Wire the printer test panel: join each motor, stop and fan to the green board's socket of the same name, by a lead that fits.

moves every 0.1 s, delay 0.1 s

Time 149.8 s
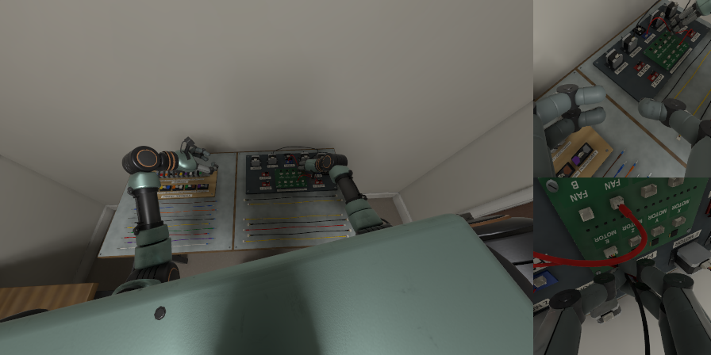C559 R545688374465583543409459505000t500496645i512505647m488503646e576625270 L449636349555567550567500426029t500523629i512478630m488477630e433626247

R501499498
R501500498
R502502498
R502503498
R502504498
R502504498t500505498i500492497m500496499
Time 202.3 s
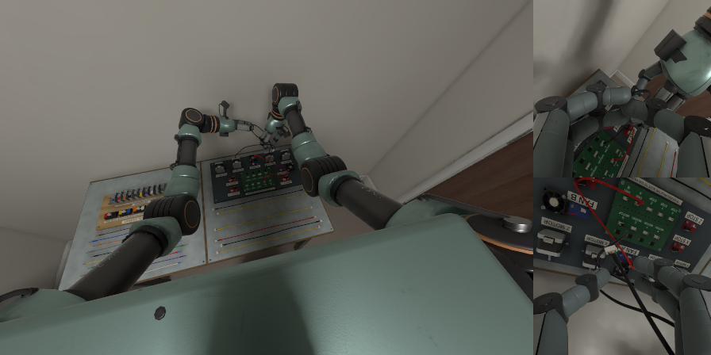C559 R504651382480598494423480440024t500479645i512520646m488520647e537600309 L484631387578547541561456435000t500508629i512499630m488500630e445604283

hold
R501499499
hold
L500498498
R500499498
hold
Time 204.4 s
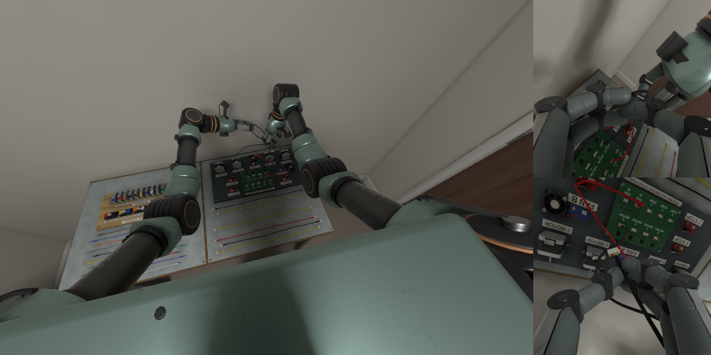C559 R505651381480598494423480440000t500494646i512508647m488505647e538601308 L484631387578547541561456435000t500508629i512499630m488500630e445604283

Ri500494499
Ri500493499
Rt500507497i500494498m500494498
Rt500508496i500493497m500494497
Ri500494497
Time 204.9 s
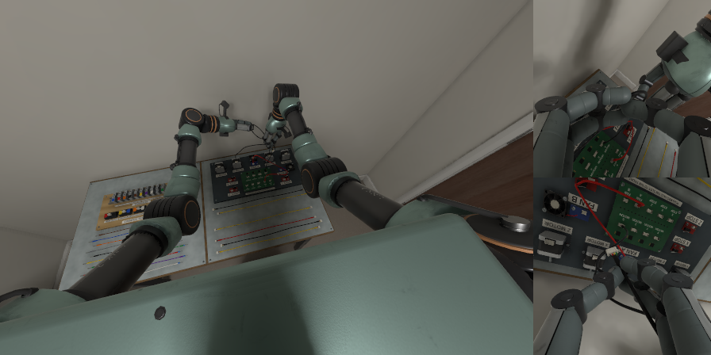C559 R505651381480598494423480440000t500494647i512506648m488502648e538601308 L484631387578547541561456435000t500508629i512499630m488500630e445604283

hold
Rt500507497
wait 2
Lt500488491i500510493m500510493
Lt500498495i500497497m500497497
Lt500511500i500483500m500483500
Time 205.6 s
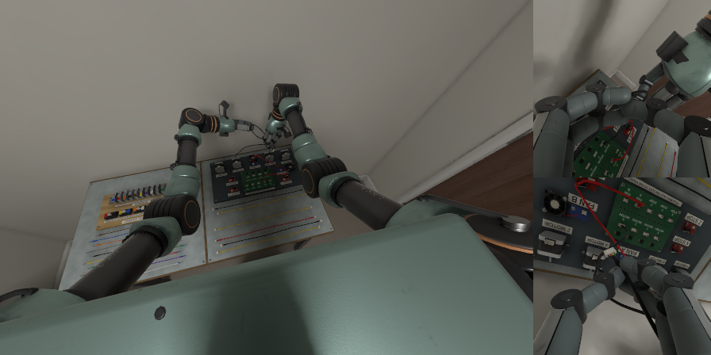C559 R505651381480598494423480440000t500495647i512506648m488502648e538601308 L484631387578547541561456435000t500508629i512499631m488500630e445604283

Lt500516502i500480500m500480500
Lt500518504i500477502m500478502
Lt500510502i500487501m500488501
Lt500503500i500495501
Lt500500499m500499500
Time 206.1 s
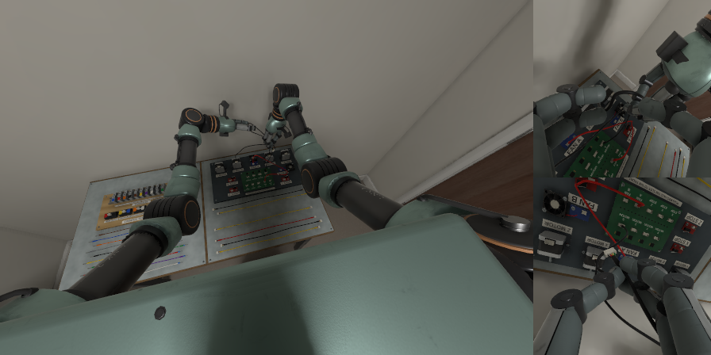C559 R505651381480598494423480440000t500495647i512506648m488502648e538601308 L484631387578547541561456435030t500524631i512477630m488477630e445604283

Li500501500
hold
hold
hold
L499498498
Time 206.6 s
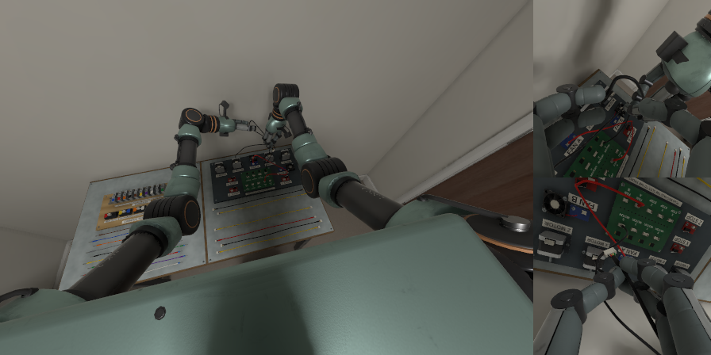C559 R505651381480598494423480440000t500495647i512506648m488502648e538601308 L484631387578547541561456435030t500524630i512477631m488477630e445604283

hold
L496497496
R500497499 L492494494
R500494498 L487491491
R500490498 L483489489
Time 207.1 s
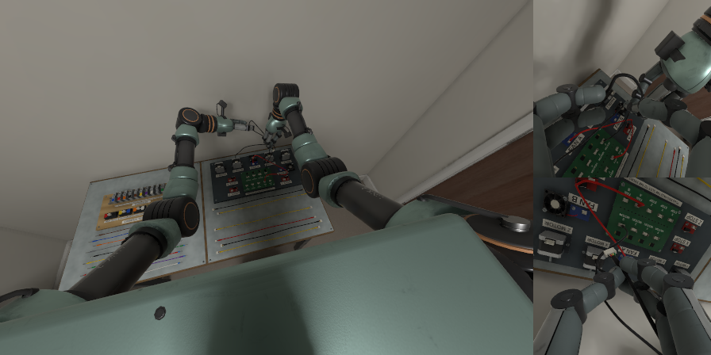C559 R505650381480598494423480440000t500495647i512506648m488502648e538601308 L482629386578547542561456435030t500524630i512477631m488477630e445604282

R500486498 L479487487
R500481499 L478485487
R500482499 L483489489
R500490498 L492494494
hold
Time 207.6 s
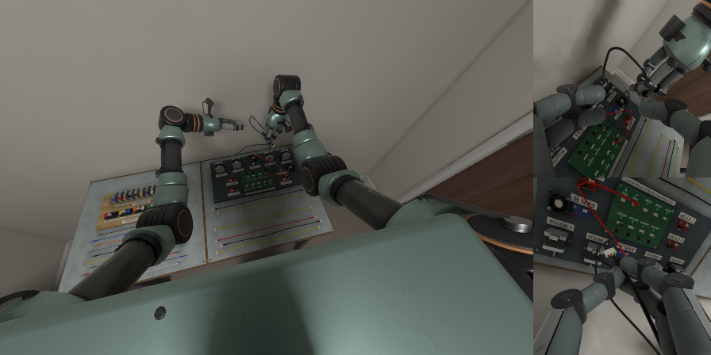C559 R505643382480598494423480440000t500495647i512506648m488502648e538600309 L473624381578547542561456435030t500524630i512477631m488477630e440608278

hold
hold
hold
hold
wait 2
R500497499 L490504487503500505500
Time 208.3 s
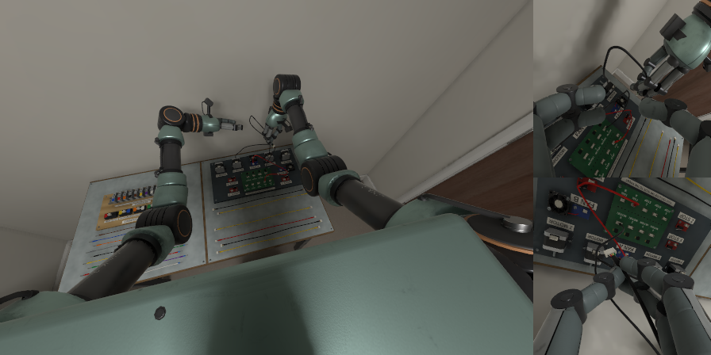C559 R505643381480598494423480440000t500495647i512506648m488502648e537600309 L473624381578547541561456435030t500524630i512477631m488477630e440608278

R500496499 L480510475506501510500
R500494498 L475513467506501513500
R500494497 L475511465506501513500
R500494498 L476511465506501513500
R500493499 L476512466506502512500
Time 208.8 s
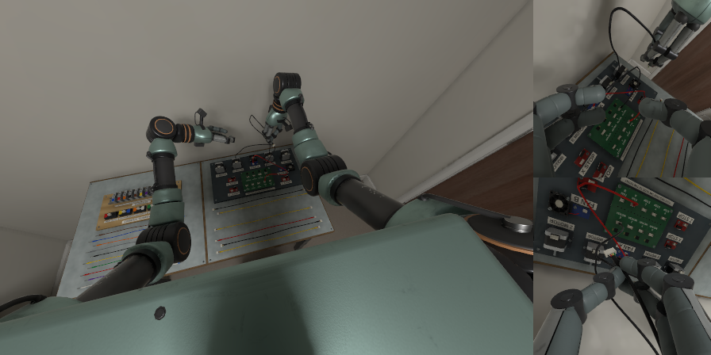C559 R505642381480598494423480440000t500495647i512506648m488502648e537600309 L464628369570555545567472431030t500524630i512477631m488477630e438617267

R500491500 L477511468505502512500
R500490499 L477511469505501512500
R500490499 L479510469505501512500
R500490498 L482509469505502511500
R501493498 L490504480503502507500
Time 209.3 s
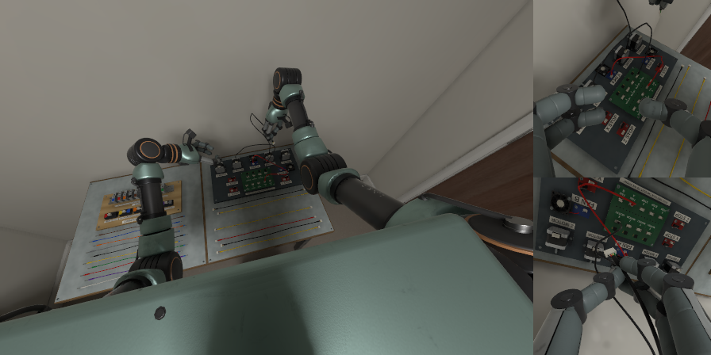C559 R505638382480598494423480440000t500495647i512506648m488502648e537598310 L451635353558565550569494428030t500524630i512477631m488477630e434625251

L496501492
hold
L501499500500500500500
hold
hold
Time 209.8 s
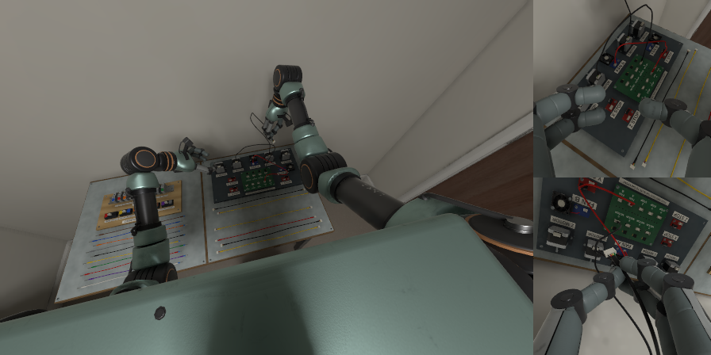C559 R505637382480598494423480440000t500495647i512506648m488502648e537598310 L448636348555567551568500427030t500524630i512477631m488477630e432626246

hold
R500499498
B499500505
B497501519
B494503538
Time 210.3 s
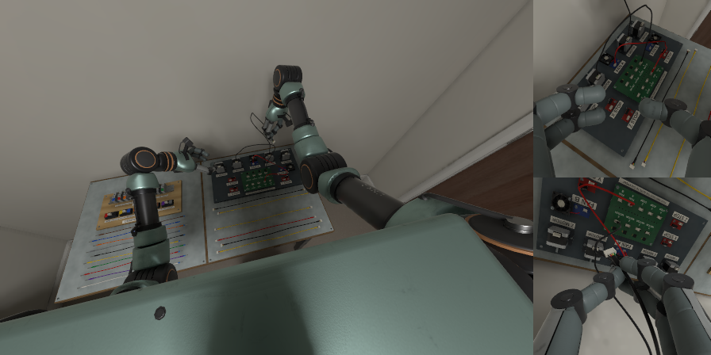C559 R505637382480598494423480440000t500495647i512506648m488502648e537598310 L448636348555567551568500427030t500524630i512477631m488477630e432626246

L499499498 B492505552
B492506555
B493505549
B495503533
hold
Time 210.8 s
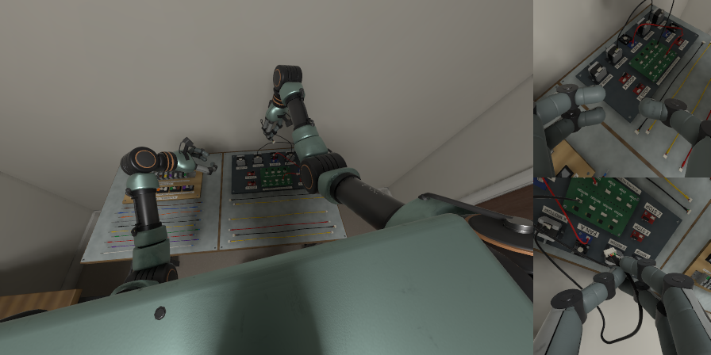C559 R505636382480598494423481440000t500495647i512506648m488502648e538598311 L449636348555567551568500427030t500524630i512477631m488477630e433626246

hold
hold
hold
hold
hold
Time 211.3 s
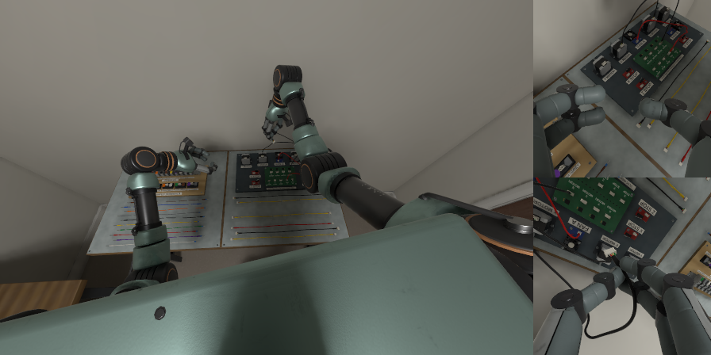C559 R504637382480598493423480440000t500495647i512506648m488502648e536598310 L448636348554567551568500427030t500524630i512477631m488477630e431626245

hold
hold
hold
hold
hold
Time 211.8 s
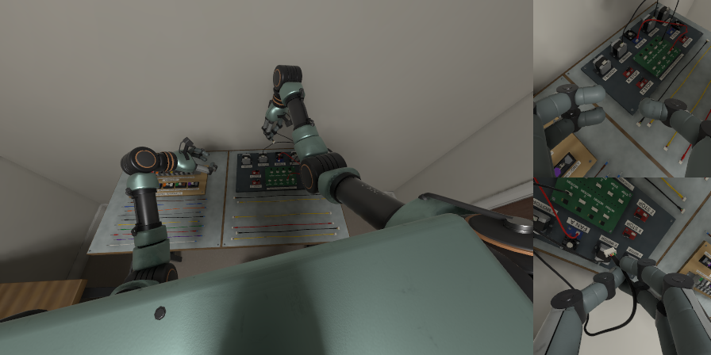C559 R505637382480598494423480440000t500495647i512506648m488502648e537598310 L448636348555567551568500427030t500524630i512477631m488477630e432626246

R502503496502506503500
R503508494504513505500
R505509492505516507500
R505507491506516508500
R506506489505516508500
